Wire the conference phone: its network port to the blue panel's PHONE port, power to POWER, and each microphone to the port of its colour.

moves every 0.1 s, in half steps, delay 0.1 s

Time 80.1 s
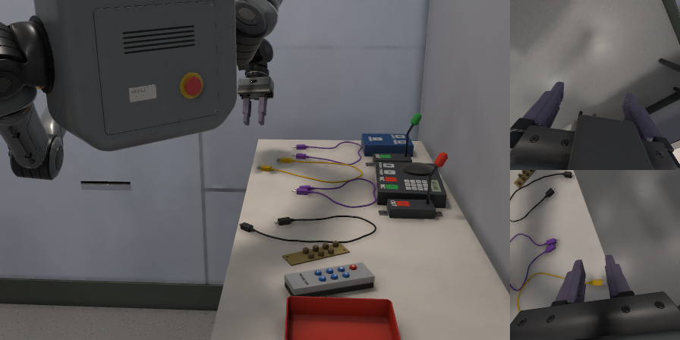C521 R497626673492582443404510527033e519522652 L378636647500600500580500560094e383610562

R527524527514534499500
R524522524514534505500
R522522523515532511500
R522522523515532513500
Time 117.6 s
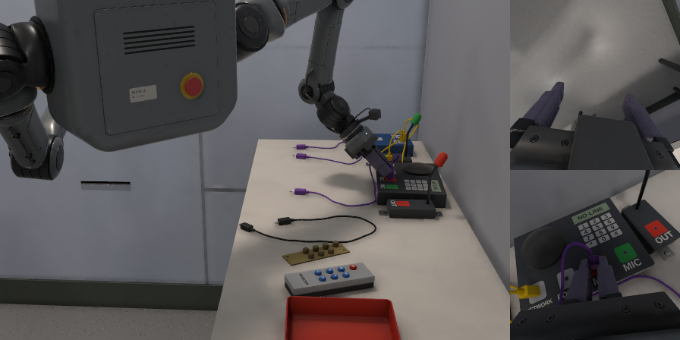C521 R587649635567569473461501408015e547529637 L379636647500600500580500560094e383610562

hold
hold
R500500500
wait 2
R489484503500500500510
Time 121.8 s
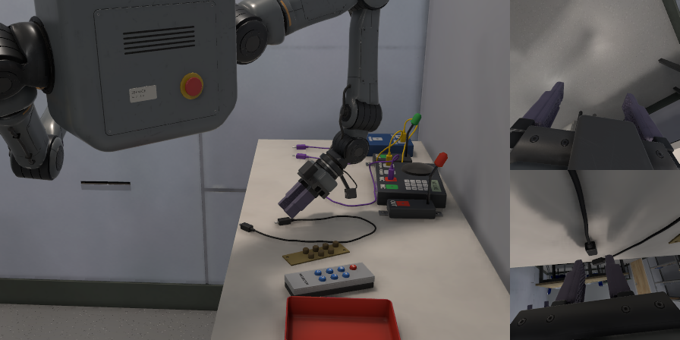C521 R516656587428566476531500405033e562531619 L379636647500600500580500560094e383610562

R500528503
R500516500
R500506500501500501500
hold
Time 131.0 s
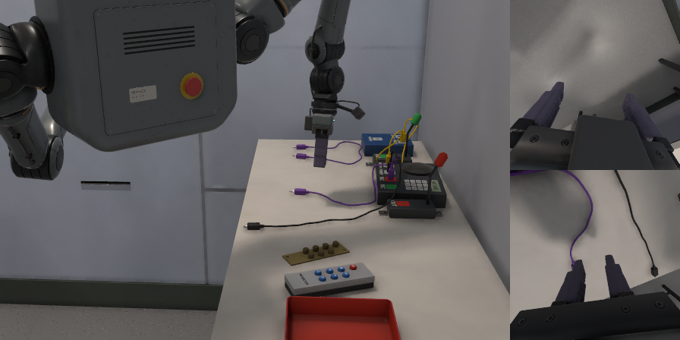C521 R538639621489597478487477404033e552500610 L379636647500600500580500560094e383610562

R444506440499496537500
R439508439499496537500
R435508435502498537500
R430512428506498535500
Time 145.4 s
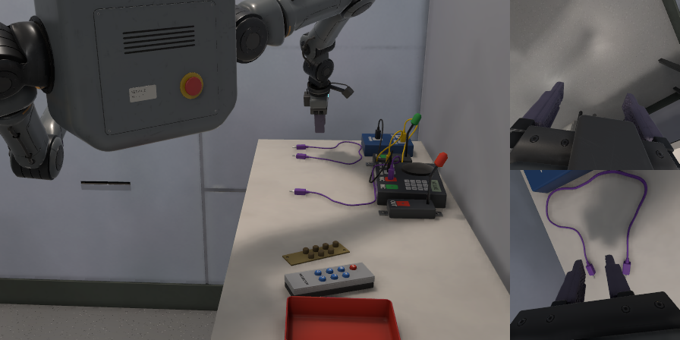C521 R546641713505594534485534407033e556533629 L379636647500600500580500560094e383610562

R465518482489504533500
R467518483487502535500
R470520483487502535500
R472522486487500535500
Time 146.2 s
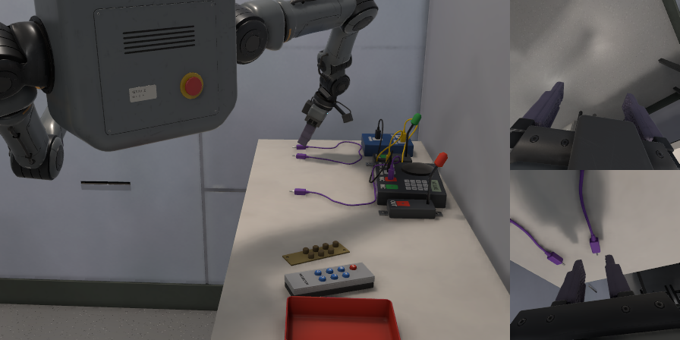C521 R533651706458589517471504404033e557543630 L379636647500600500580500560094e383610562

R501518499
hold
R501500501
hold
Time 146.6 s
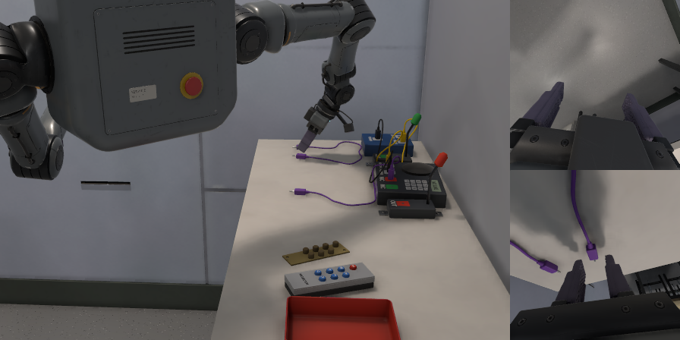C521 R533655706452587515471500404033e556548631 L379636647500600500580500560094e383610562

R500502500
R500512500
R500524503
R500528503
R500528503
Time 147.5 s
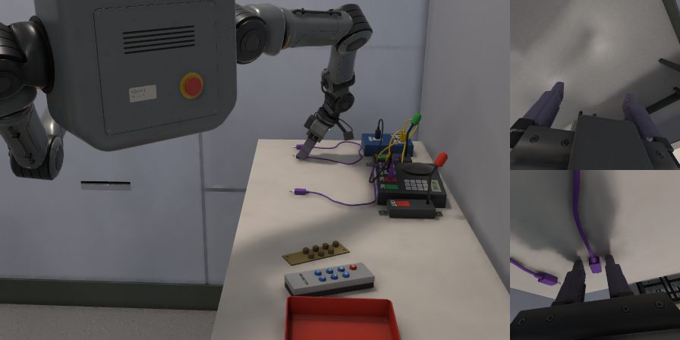C521 R533661706452587515471500404033e555554632 L379636647500600500580500560094e383610562

hold
hold
hold
hold
hold
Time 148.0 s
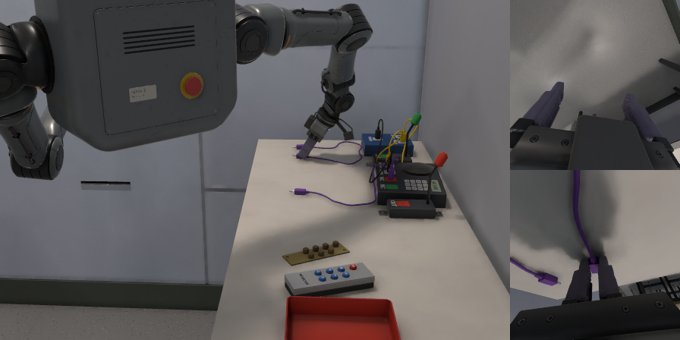C521 R533661706452587515471500404015e555554632 L379636647500600500580500560094e383610562

hold
hold
R504486496503498497500
R508472488507496493500
R512466484515494487500
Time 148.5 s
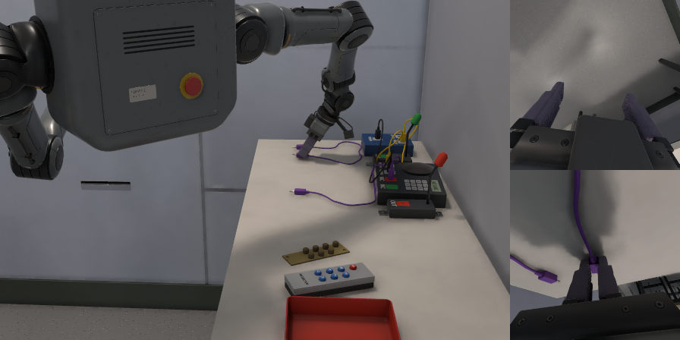C521 R534659706454587516472502404014e555553632 L378636647500600500580500560094e383610562

R511468483522494482500
R512472478526492478500
R514474475527492476500
R516478471526492475500
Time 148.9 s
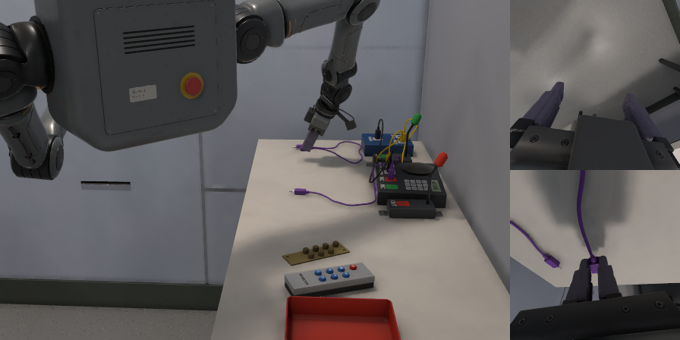C521 R536653701466590528479522405014e558536628 L379636647500600500580500560094e383610562

R517482470523492475500
R517484467521492474500
R518486465521492471500
R520488464520492469500
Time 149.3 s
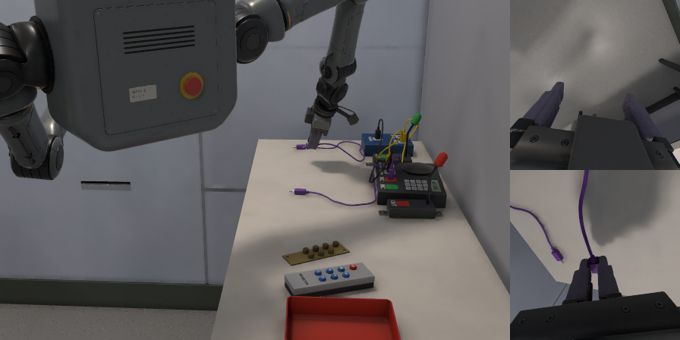C521 R540648694482588543491542410014e557524623 L379636647500600500580500560094e383610562

R520488464517494470500
R519488461517494470500
R519490461516494468500
R522490458514494467500
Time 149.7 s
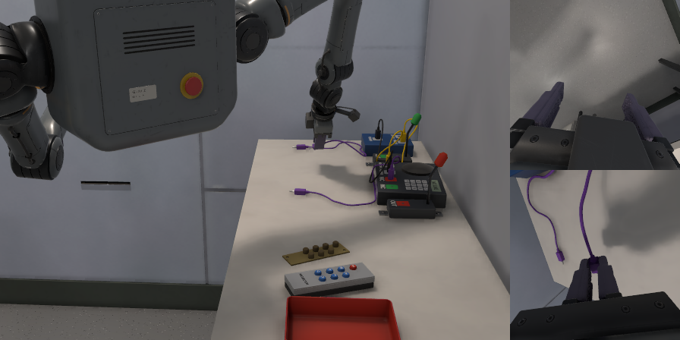C521 R545646686500584554507554416014e556517621 L379636647500600500580500560094e383610562

R524488456513494465500
R522488455510496466500
R523490451508498464500
R525490449505498464500
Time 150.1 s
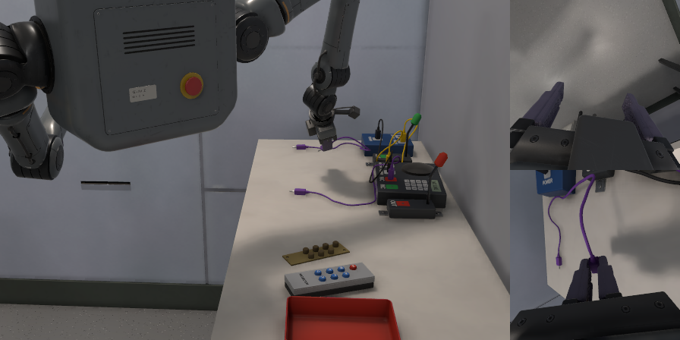C521 R549643676518577562524557422014e555515621 L379636647500600500580500560094e383610562

R527490446503500464500
R529490445501502463500
R530492441498502463500
R531492439497504465500
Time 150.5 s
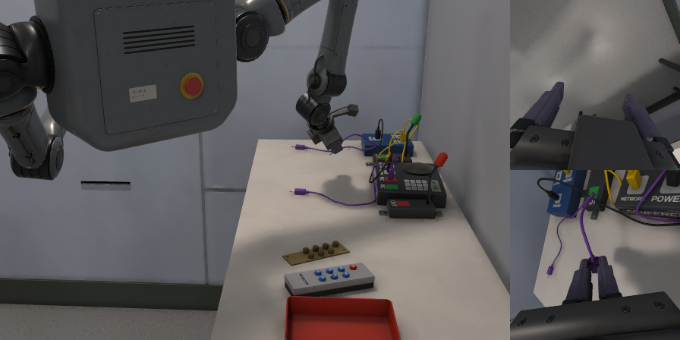C521 R555641664538568563539550423014e554516622 L379636647500600500580500560094e383610562

R533494438496508466500
R531496439493508469500
R530496443493508472500
R527494449492510476500
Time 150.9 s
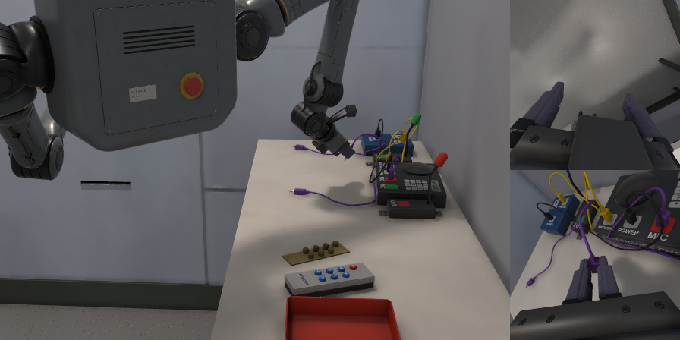C521 R562639651557559558546536419014e555520625 L379636647500600500580500560094e383610562

R525496455491510481500
R525498452491510483500
R525500452491508483500
R533498449486510482500
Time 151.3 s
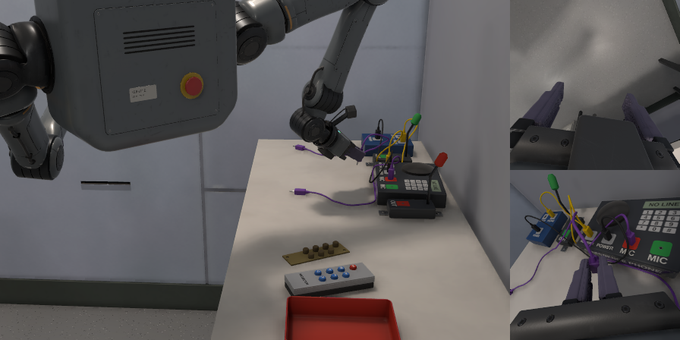C521 R568639641568553550545524414014e564525612 L379636647500600500580500560094e383610562

R552498437482512481500
R565502426481512482500
R568504432480510487500
R553514451484506494500
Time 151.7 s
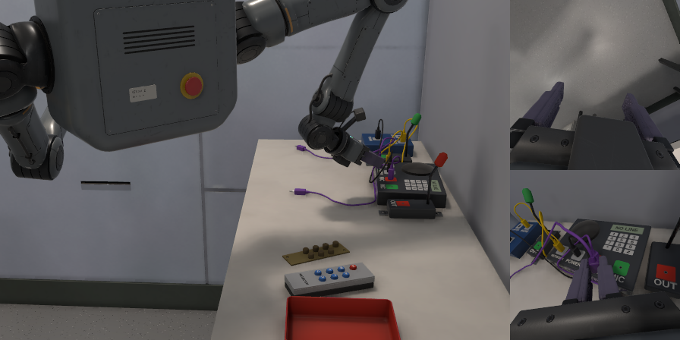C521 R579639627579549538540506408014e569528601 L379636646500600500580500560094e383610562

R528528472491504498500
R512526490
R503512497
hold
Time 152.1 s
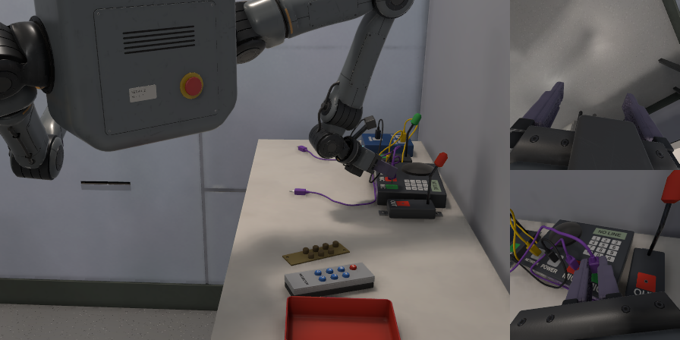C521 R585643622581549533538500407014e571531598 L379636647500600500580500560094e383610562

hold
hold
hold
hold
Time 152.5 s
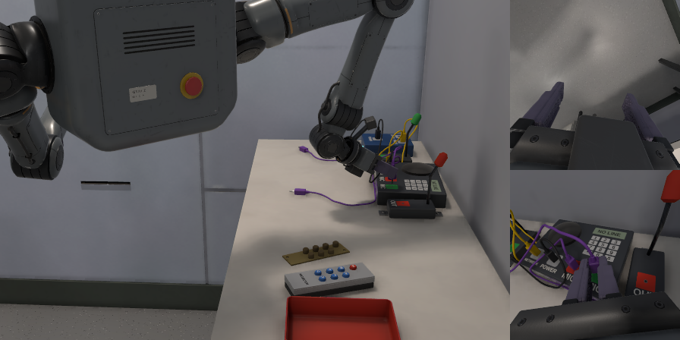C521 R585643622581549533537500407014e571531598 L379636647500600500580500560094e383610562

hold
hold
hold
hold
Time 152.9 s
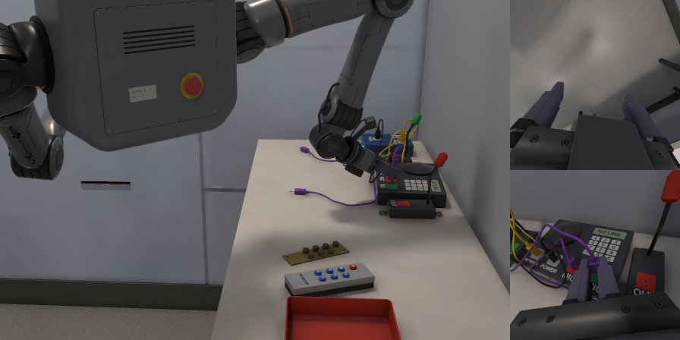C521 R585643622581549533537500407014e571531598 L379636647500600500580500560094e383610562

hold
hold
hold
hold
R499504499497500500500
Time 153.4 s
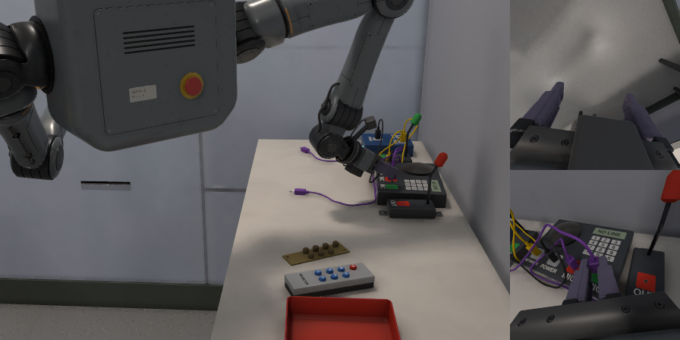C521 R585643622581549533537500407014e571531598 L379636647500600500580500560094e383610562

R500508497
R500510497
R500510500
R499512501
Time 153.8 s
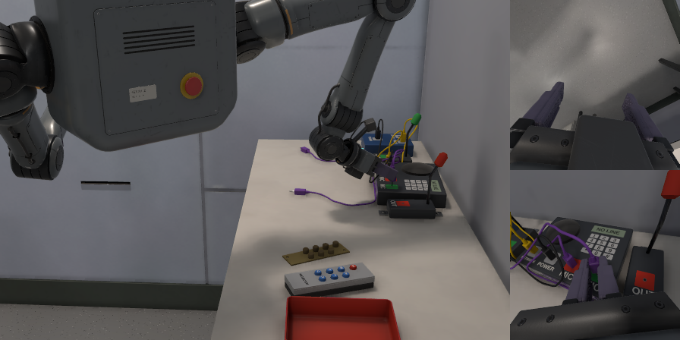C521 R585645621581550532538499407014e571532598 L379636647500600500580500560094e383610562

R500510500
R500506500
hold
hold
R500512500
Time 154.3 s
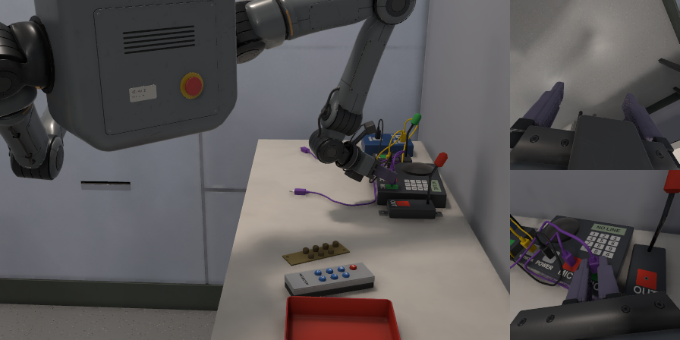C521 R585646621581549532537499407014e571534598 L379636647500600500580500560094e383610562

R500520500
R499520501
R500520500
hold
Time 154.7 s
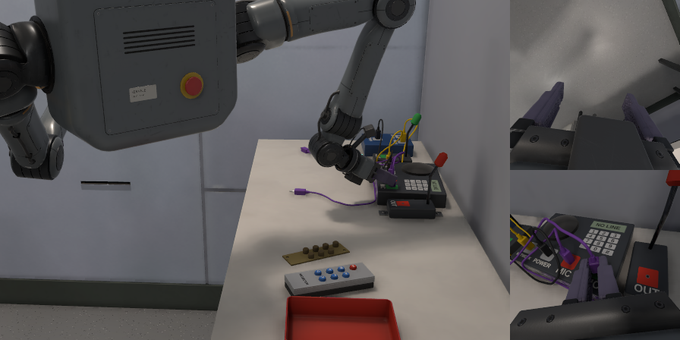C521 R585649621581549532537499407015e572537599 L379636647500600500580500560094e383610562

hold
hold
R499508501
R499502501
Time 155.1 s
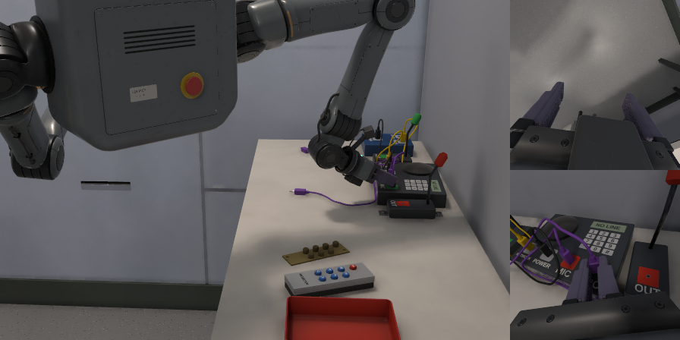C521 R585649621582548532537499407014e571538600 L379636647500600500580500560094e383610561

R499500501
hold
hold
hold
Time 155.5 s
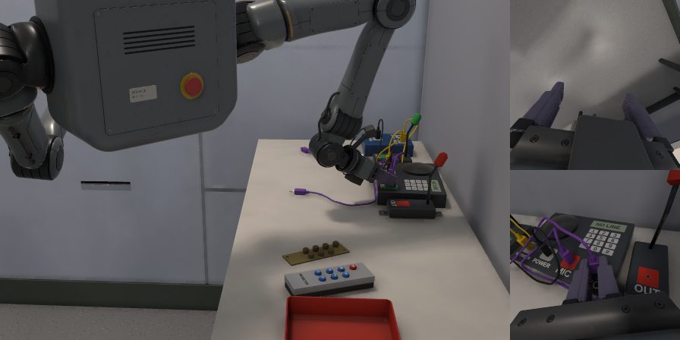C521 R586649621581549532537499407014e572536599 L379636647500600500580500560094e383610562

R497502500500498500510
R497502500500498500508
R497502500499500501500
hold
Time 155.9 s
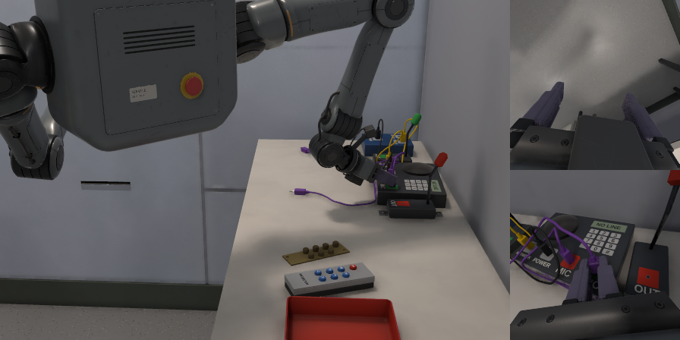C521 R585649621581549533538499408015e571536601 L379636647500600500580500560094e383610562

R500502500
hold
hold
hold
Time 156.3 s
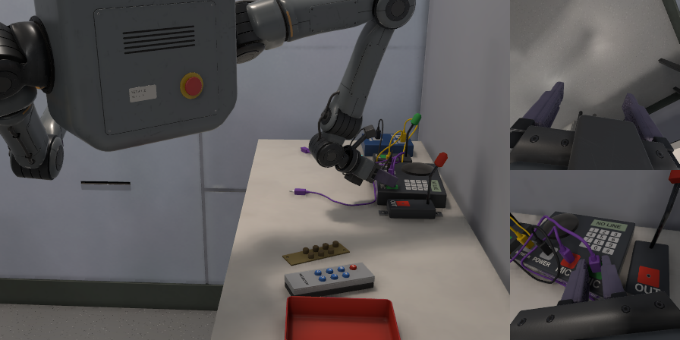C521 R585649621581550532538499407022e572536599 L379636647500600500580500560094e383610562

hold
hold
R487486494500500500510
R474474490500500503500
R468474490501500511500
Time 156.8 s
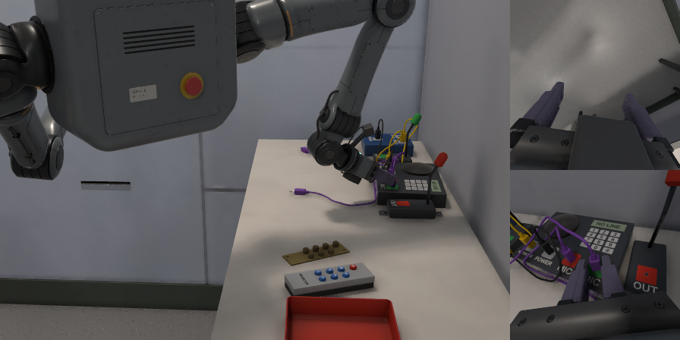C521 R583647620580550532538499407022e571536599 L379636647500600500580500560094e383610562

R469480496500498521500
R470486500498496528500
R473490503499496534500
R473492505496496537500
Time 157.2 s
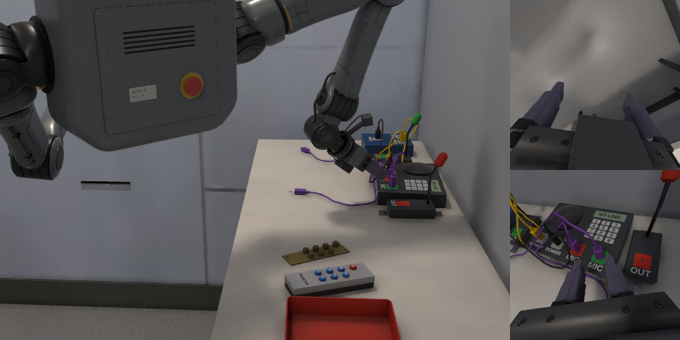C521 R577643620570563533539505408032e569525599 L379636647500600500580500560094e383610562

R473492505496496537500
R473492505496496537500
R472494507495496536500
R469494507493498537500
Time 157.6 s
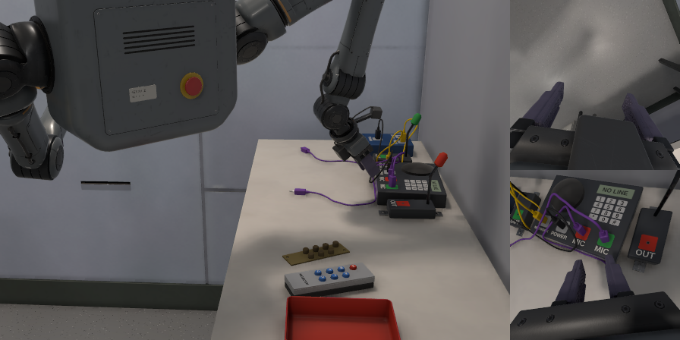C521 R571641621549581533539513409032e565511591 L379636646500600500580500560094e383610562

R468494509492500536500
R468494509492500536500
R465494509490498537500
R462494512490500537500e489482485
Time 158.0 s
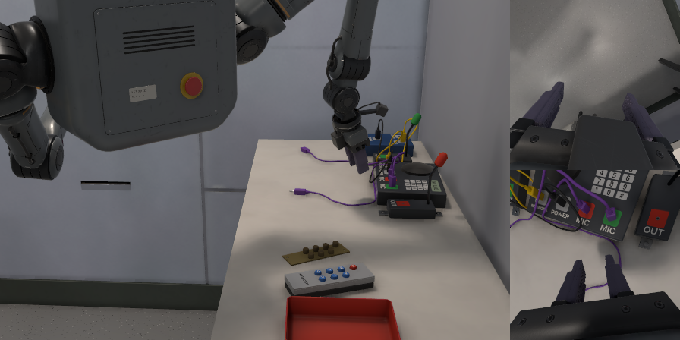C521 R564640623525593527536518408032e561502587 L379636647500600500580500560094e383610562

R459496512489502536500
R455496513489502536500
R451498515487504535500
R448502515487508532500
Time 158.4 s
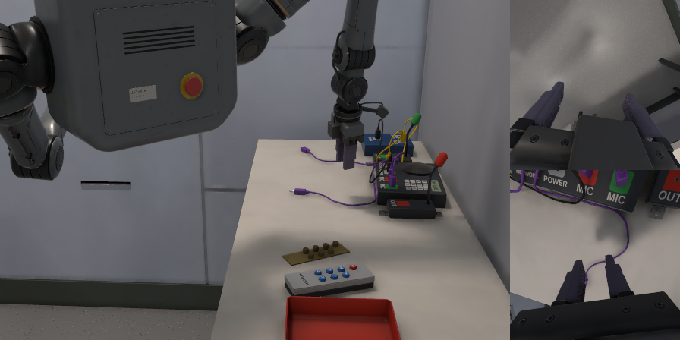C521 R554639625499598519529519406032e559500585 L379636647500600500580500560094e383610562

R444504517489510533500
R443510518487514532500
R443516518487516532500
R448518518489518530500
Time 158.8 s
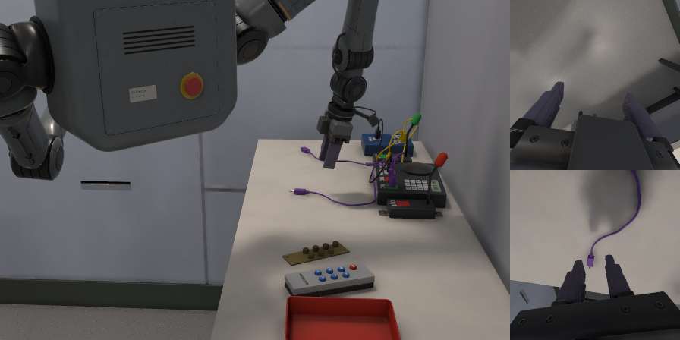C521 R542641629477597511517515403032e561503588 L379636647500600500580500560094e383610562

R452522513488520527500
R457524515490518529500
R461526513489518530500
R471530508489518530500
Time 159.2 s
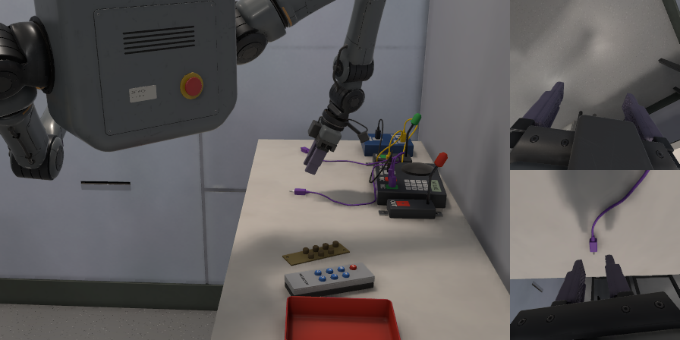C521 R532645632457590508500508400032e566512593 L379636647500600500580500560094e383610562

R480534507490516529500
R489536503494510522500
R497532500496506513500
R500520500
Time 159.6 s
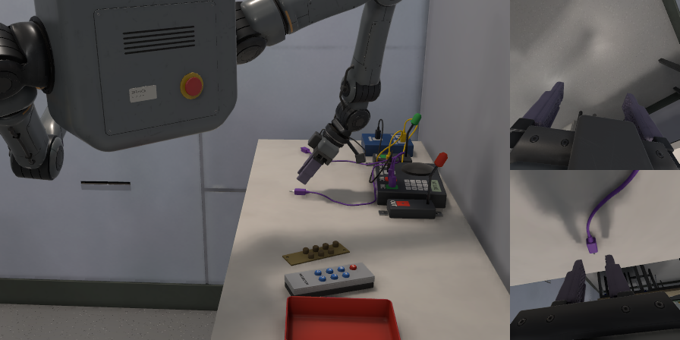C521 R528653633442581507489501401032e569523597 L379636647500600500580500560094e383610562

hold
R501500501500500500500
hold
R500500500
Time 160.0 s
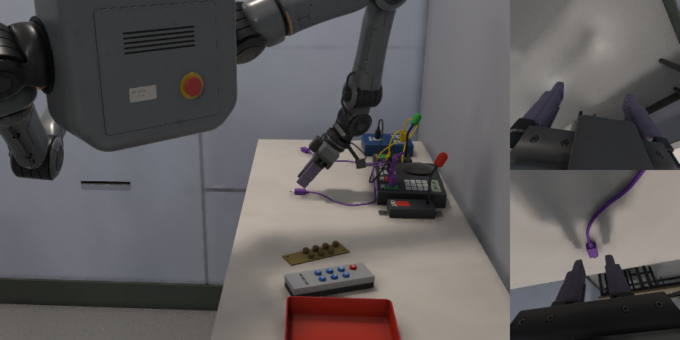C521 R528654634440580507488500401032e570526598 L379636647500600500580500560094e383610562

R500502500
R500512500
R500522500
R499528501500502500500
R499528501
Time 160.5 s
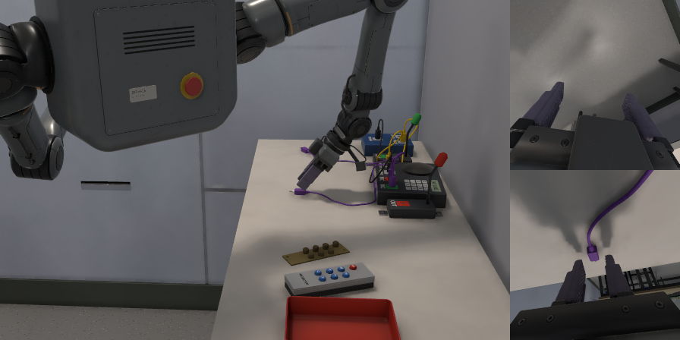C521 R528657634440580507488500401032e570528600 L379636647500600500580500560094e383610562

R500516500
hold
hold
R500500500501500499475
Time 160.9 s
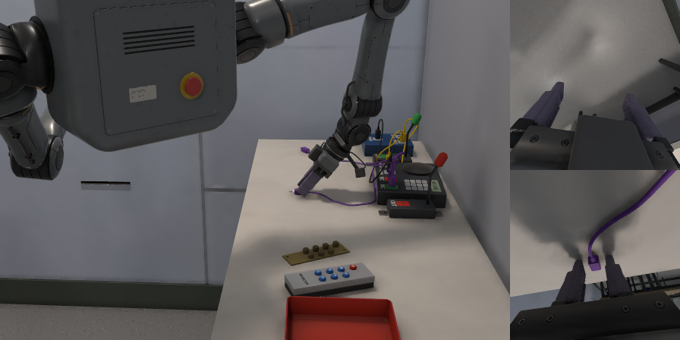C521 R528661634440580507487500401032e570531602 L379636647500600500580500560094e383610562

hold
hold
hold
hold
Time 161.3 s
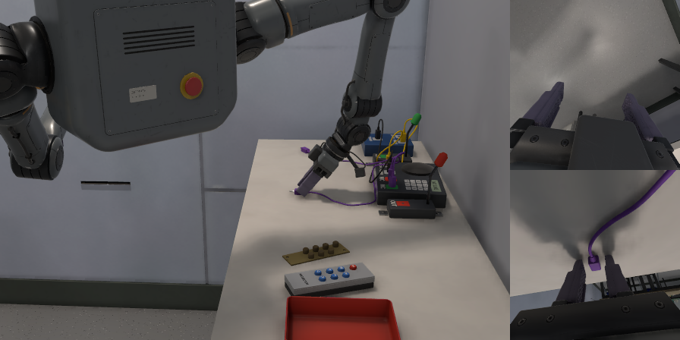C521 R528661634441580508487501401024e570531602 L379636647500600500580500560094e383610562

hold
hold
hold
R506486497497502500500e503488481
R511470494493504496500
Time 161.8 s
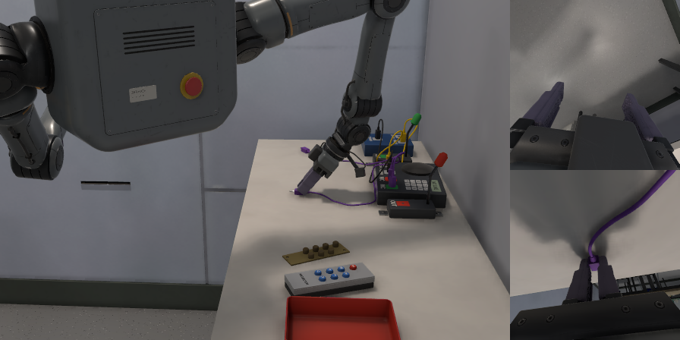C521 R528660634441580508487500401015e570531602 L379636647500600500580500560094e383610562

R517460491485510487500
R519460488479514481500
R526466483478514477500
R533472479476514476500
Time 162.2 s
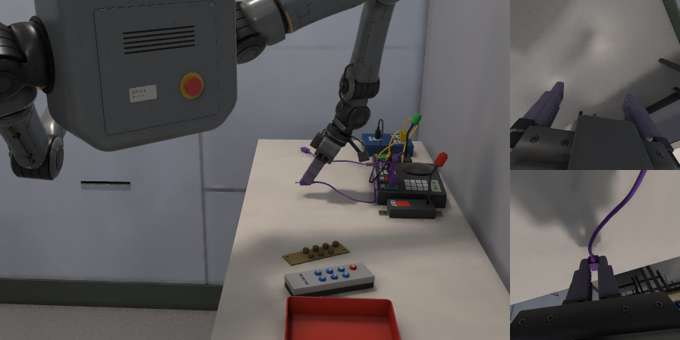C521 R532652631450587503479491403015e569522596 L379636647500600500580500560094e383610562

R539478476478514474500
R540482474479512473500
R541486473479510470500
R541488473479508470500
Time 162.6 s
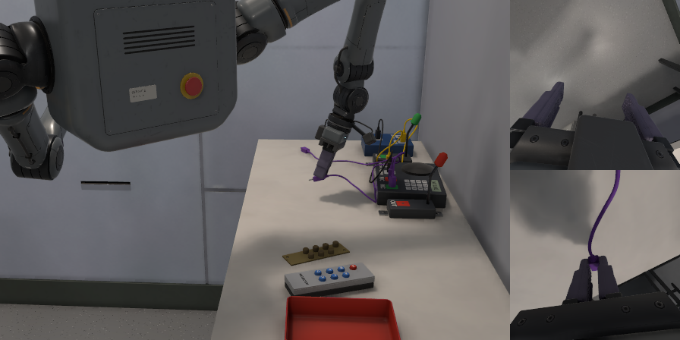C521 R541647626469595491466481408015e566514595 L379636647500600500580500560094e383610562

R543490471480506468500
R543490471482504467500
R543490471483502468500
R544492470483500468500
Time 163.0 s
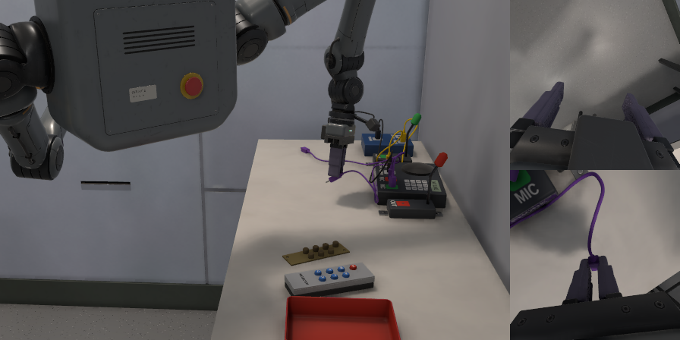C521 R550645620492597479457477413015e563510600 L379636647500600500580500560094e383610562

R544492470484500467500
R545492471486498465500
R545494471487496464500
R544496473489494465500
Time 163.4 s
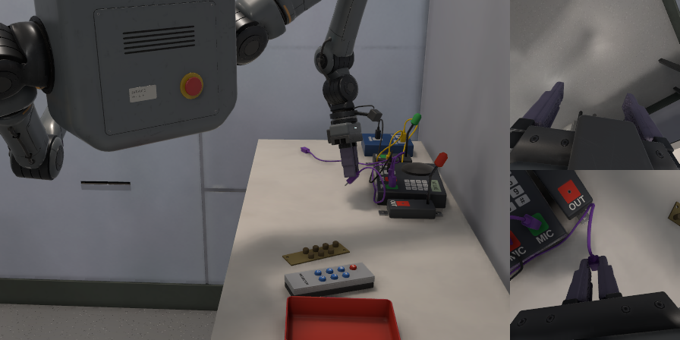C521 R560643613516593468452479415015e560510606 L379636647500600500580500560094e383610562

R546494474489492465500
R548494474491490465500e499530531
R548496477493488466500
R548498477494486465500
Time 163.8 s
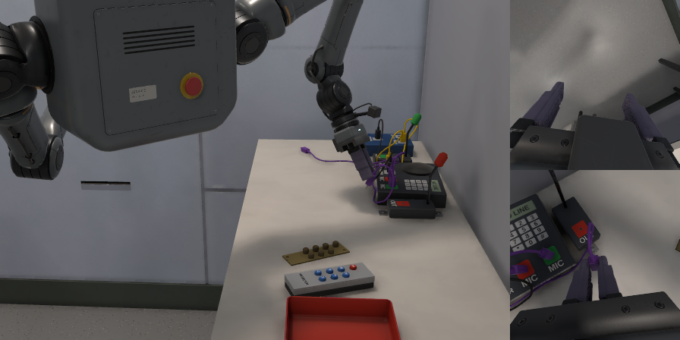C521 R570642607542583464453486413015e559514613 L379636647500600500580500560094e383610562

R550498481497486465500
R550498484498484466500
R553502483498482466500
R547508484500482470500
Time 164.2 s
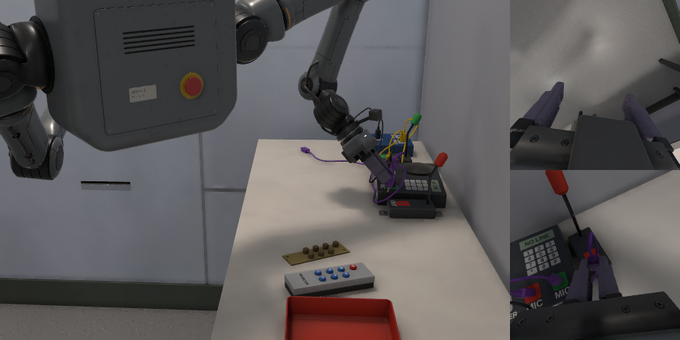C521 R581642603566568468461495408015e559523621 L379636647500600500580500560094e383610562

R532520489502486480500
R518528495501494490500
R507520498
hold
